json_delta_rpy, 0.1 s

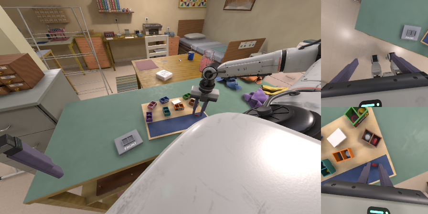R 254 -537 33, 0 0 -100, -91 -42 0, 31. L 350 106 225, 0 0 -100, 0 -100 0, 128. Base. Head -48 43. Camera 125 -62 495, 48 -54 -68, -75 -66 0

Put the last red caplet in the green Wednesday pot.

{"right": {"position": {"x": 0.0, "y": 0.2, "z": -3.0}, "rotation": {"roll": 0.1, "pitch": 0.1, "yaw": 0.0}, "grip": 0.13}}
